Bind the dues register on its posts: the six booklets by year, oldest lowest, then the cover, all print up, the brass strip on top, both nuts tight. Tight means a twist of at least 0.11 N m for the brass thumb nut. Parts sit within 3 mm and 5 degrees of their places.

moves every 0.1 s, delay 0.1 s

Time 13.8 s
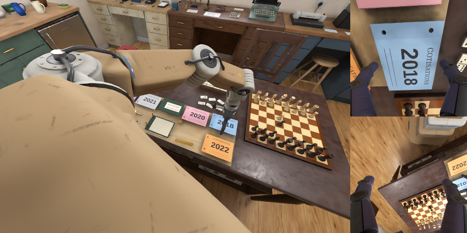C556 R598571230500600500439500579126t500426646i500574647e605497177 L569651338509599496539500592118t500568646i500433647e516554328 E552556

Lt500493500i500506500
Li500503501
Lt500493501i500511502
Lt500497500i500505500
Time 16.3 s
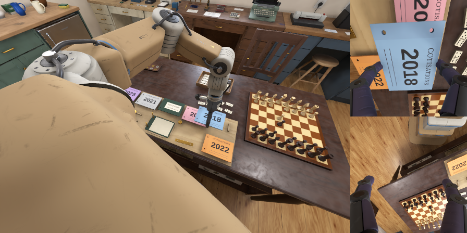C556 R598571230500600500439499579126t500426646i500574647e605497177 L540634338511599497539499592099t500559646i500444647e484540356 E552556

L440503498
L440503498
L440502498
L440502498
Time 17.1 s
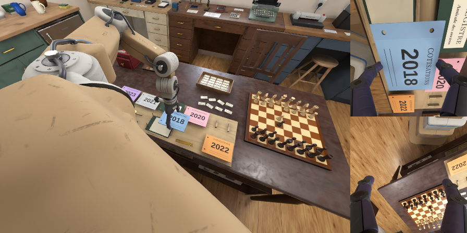C556 R601571233500600500439500579126t500426646i500574647e608496180 L495637339510599496539499592099t500559646i500444647e442541361 E552556

L458501498
L472500498
L486500499
L495499499
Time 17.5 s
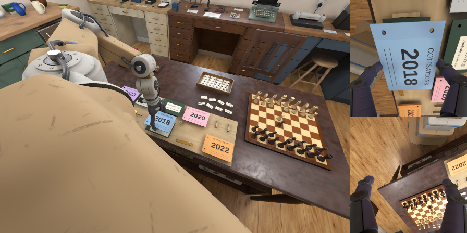C556 R598572232500600500438500579126t500426646i500574647e606498179 L477639338510599496538500592099t500559646i500444647e425542354 E552556

hold
hold
hold
hold
L501498498
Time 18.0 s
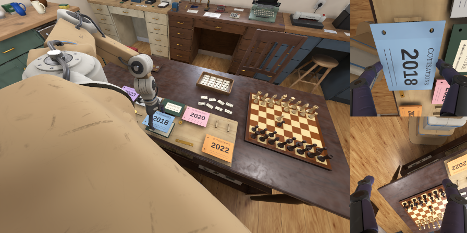C556 R601571233500600500439500579126t500426646i500574647e608496180 L479637339510599496539500592099t500559646i500444647e428540355 E552556

L502498498
hold
hold
hold
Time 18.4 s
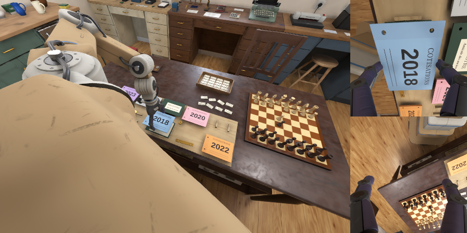C556 R598572232500600500438500579126t500426646i500574647e605497179 L476639338510599496538500592099t500559646i500444647e425542355 E552556

L499499499
L499500499
L500502499
L500504499
L500505499
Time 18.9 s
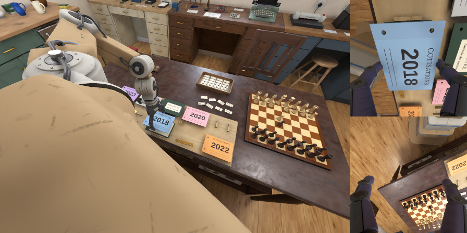C556 R598572232500600500438500579126t500426646i500574647e606497179 L476640338510599496539500592099t500559646i500444647e426542355 E552556

L500506499
L499506499
L499506498
hold
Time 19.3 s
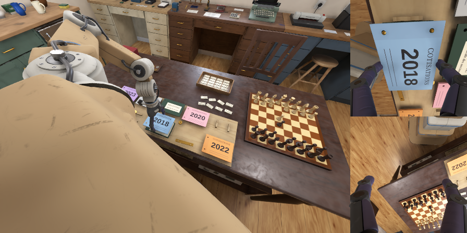C556 R601571233500600500439500579126t500426646i500574647e608496180 L479642339510599496539500592099t500559646i500444647e430542356 E552556

hold
L500498499
hold
L500499499
L500504499
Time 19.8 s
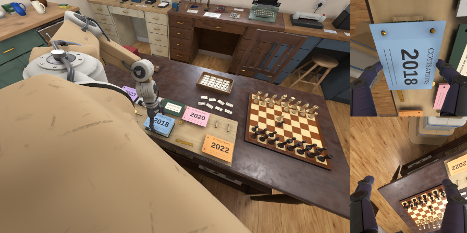C556 R598572232500600500438500579126t500426646i500574647e605497179 L476644338510599496538500592099t500559646i500444647e427543355 E552556

L500510499
L500513499
L500514499
L500514499
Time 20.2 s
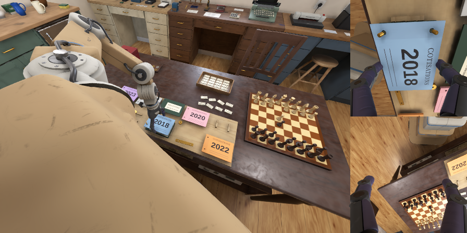C556 R598572232500600500438500579126t500426646i500574647e605497179 L476648338510599496538500592099t500559646i500444647e429545356 E552556

L500511499
L500506499
L500501499
hold
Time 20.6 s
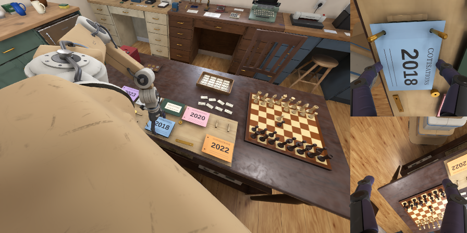C556 R601571233500600500439500579126t500426646i500574647e608496180 L480651339509599496539500592099t500559646i500444647e434545357 E552556

hold
Lt500491501i500513501
Lt500501500i500501500
Lt500502500i500498500
Lt500504500i500496500
Lt500508500i500491500
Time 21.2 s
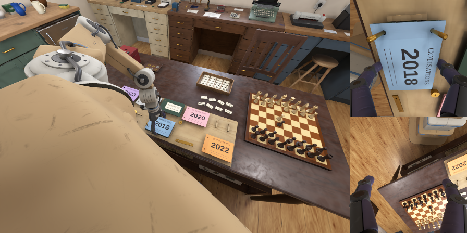C556 R601571233500600500439500579126t500426646i500574647e608496180 L480651339510599496539500592104t500562646i500442647e434545357 E552556

Lt500506500i500491500
Li500495500
hold
Lt500499500
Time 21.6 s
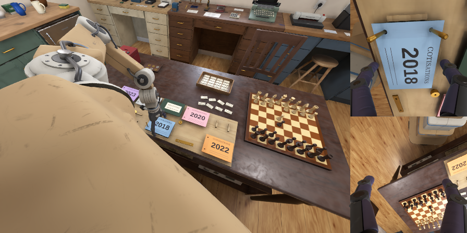C556 R598572232500600500438500579126t500426646i500574647e605497179 L477653338510599496538500592119t500569646i500433647e431547356 E552556

hold
L500494499
L500485499
L499473499
L497462499
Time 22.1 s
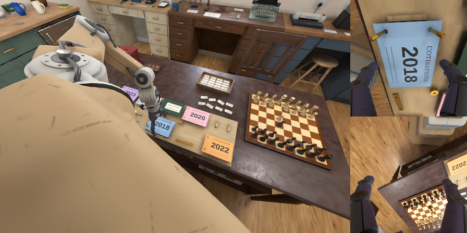C556 R601571233500600500439500579126t500426646i500574647e608496180 L480648339510599496539500592118t500568646i500433647e431543357 E552556

L490460502
L479468506500500501500
L467481512501500502500e463495477
L456492516501499503500e459499470
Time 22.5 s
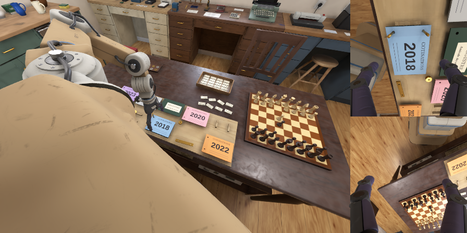C556 R601571233500600500439500579126t500426646i500574647e608496180 L474634341510599497538499592118t500568646i500433647e418539350 E552556

L450498518
L447500519500500502500
L448501519501500503500
L448501519
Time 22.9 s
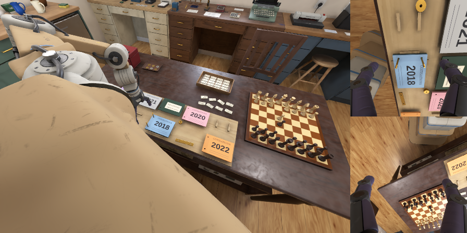C557 R600571231500600500438500579126t500426646i500574647e607497178 L452634347507600497538500593118t500568646i500433647e401538333 E552556

L449500519502499503500e483498475
L449500519e486499478
L448500519501500503500e488498483
L447500518501500503500e492498487
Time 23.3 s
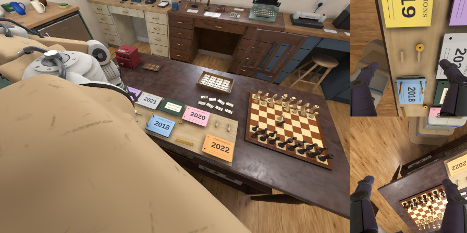C557 R600571231500600500438500579126t500426646i500574647e607497178 L431635355504600498537500593118t500568646i500433647e395537323 E552556

L450500518e497497493
L451500518502499502500e497496495
L459500515502500503500
L470500510
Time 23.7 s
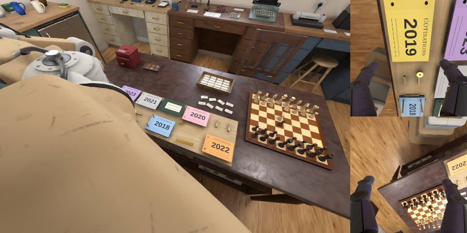C557 R600571231500600500438500579126t500426646i500574647e607497178 L411635363502600499536500593118t500568646i500433647e394536321 E552556

L482499506
L492499502
hold
hold
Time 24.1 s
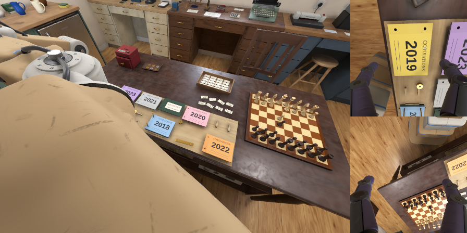C557 R600571231500600500438500579126t500426646i500574647e607497178 L404636365500600500537500593118t500568646i500433647e394536321 E552556

hold
L501505500
L501513501
L502520501
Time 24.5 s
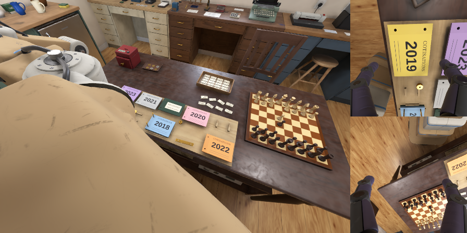C557 R600571231500600500438500579126t500426646i500574647e607497178 L404637365500600500537500593118t500568646i500433647e395537323 E552556

L501523501501501500500
L501521500
L500517499e504511507
L500514499
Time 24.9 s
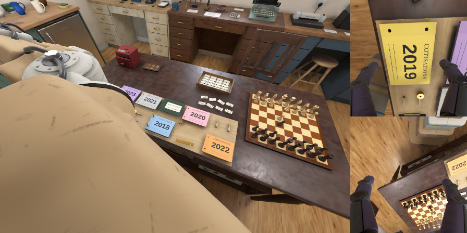C557 R600571231500600500438500579126t500426646i500574647e607497178 L405646366500600500538500593118t500568646i500433647e397539326 E552556

L500512499
L500507499
hold
hold
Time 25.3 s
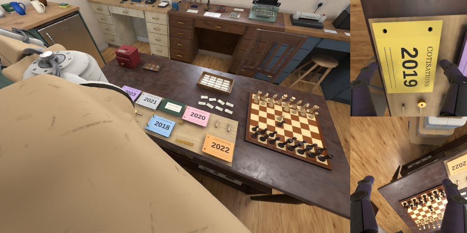C557 R600572231500600500438500579126t500426646i500574647e607497178 L405652366500600500538500593118t500568646i500433647e398542328 E552556

Lt500494500i500505500
Lt500488500i500511500
Lt500493500i500504500
Lt500498501i500505501
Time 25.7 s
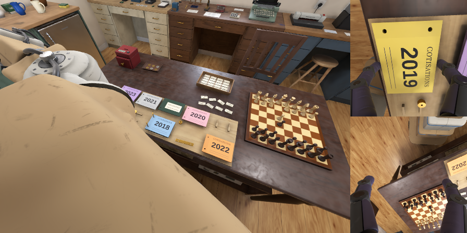C557 R600571231500600500438500579126t500426646i500574647e607497178 L405652366500600500538500593103t500559646i500440647e398542328 E552556

Lt500493502i500515502
Lt500485502i500526502
Lt500485501
Lt500482500i500526500
hold
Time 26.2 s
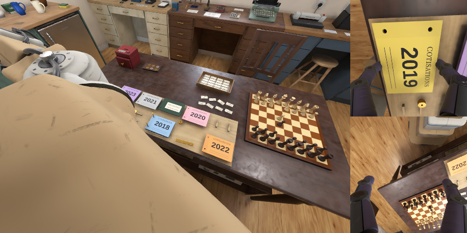C557 R600572231500600500438500579126t500426646i500574647e607497178 L405652366500600500538500593099t500558647i500442648e398542328 E552556

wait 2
L500490499
L500480499
L500468498
L503461497
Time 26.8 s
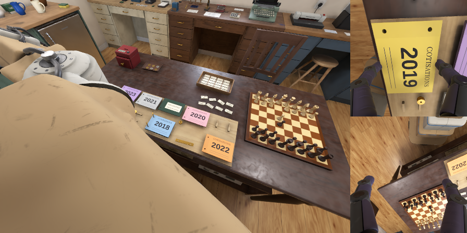C557 R600571231500600500438500579126t500426646i500574647e607497178 L405647366500600501538499593099t500558647i500442648e396539325 E552556

L511463494e492490488
L522473491
L536487486
L546497480
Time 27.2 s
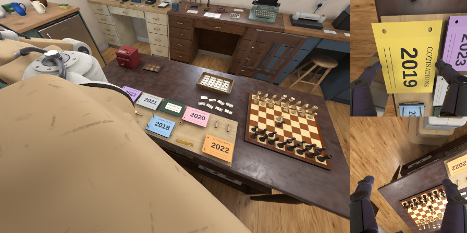C556 R599573232500600500439500579126t500426646i500574647e606498180 L410636366500600501538499593099t500558647i500442648e393537323 E552556

L552501478
L553502477e509508517
L553502478
L552501478
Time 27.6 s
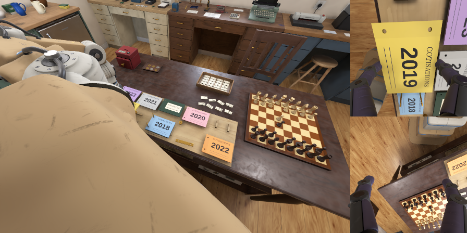C556 R598573232500600500438500579126t500426646i500574647e606498180 L428636358500600501538499593099t500558647i500442648e395538327 E552556

L553501478
L553502477
L553502477
L552501477
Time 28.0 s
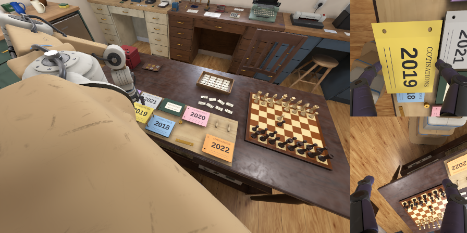C557 R600571231500600500438500579126t500426646i500574647e607497178 L451636348500600501538499593099t500558647i500442648e407539339 E552556

L550501478
L547501480
L536501484e548502522
L525500489e536501513
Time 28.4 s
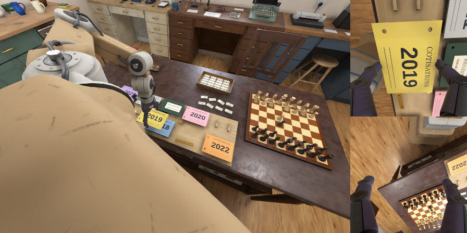C556 R599571230500600500439500579126t500426646i500574647e606497177 L471638340500600501538499592099t500558647i500442648e427542354 E552556

L512498494
hold
hold
L500499499
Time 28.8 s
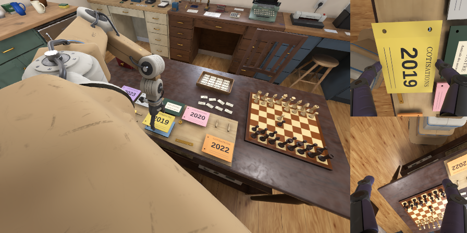C556 R598571230500600500439500579126t500426646i500574647e605497177 L478638337500600501538500592099t500558647i500442648e437542357 E552556

hold
hold
L500499499
L499500499
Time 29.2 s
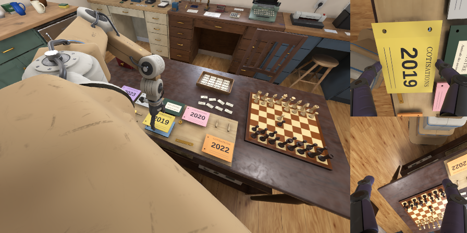C556 R599571230500600500439500579126t500426646i500574647e605497177 L478638337500600500538500592099t500558647i500442648e437542357 E552556

L499502499
L500504499
L500505499
L499505499
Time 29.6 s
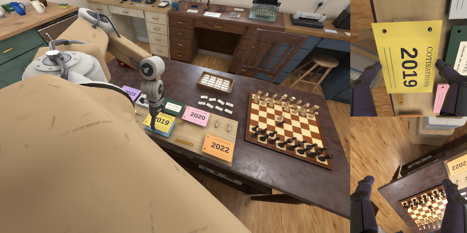C556 R599571230500600500439500579126t500426646i500574647e606497177 L478640337500600500538500592099t500558647i500442648e437543358 E552556

L499506499
L500506499
hold
hold
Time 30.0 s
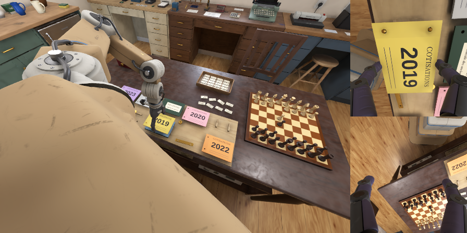C556 R599571230500600500439500579126t500426646i500574647e606497177 L478643337500600500538500592099t500558647i500442648e438544358 E552556

hold
L500504499
L500509499
L499512499
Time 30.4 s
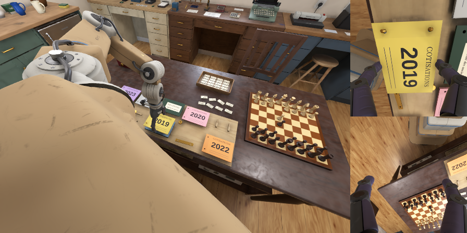C556 R599571230500600500439500579126t500426646i500574647e606497177 L478645337500600500538500592099t500558647i500442648e439545358 E552556

L499513499
L500512499
L500511499
L500506498
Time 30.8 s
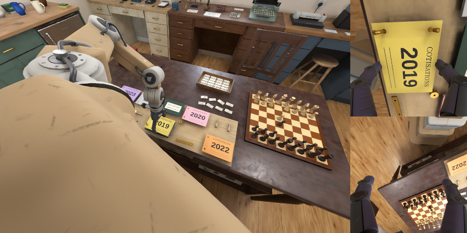C556 R599571230500600500439500579126t500426646i500574647e605497177 L478651337500600500538500592099t500558647i500442648e440547358 E552556

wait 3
Lt500491501i500513501
Lt500499500i500500501
Lt500502500i500498500
Lt500504500i500497500
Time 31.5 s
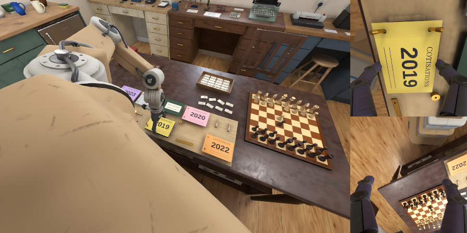C556 R599571230500600500439500579126t500426646i500574647e605497177 L478651337500600500538500592102t500559647i500440648e440548358 E552556

Lt500509500i500493500
Li500492499
Li500496499
hold
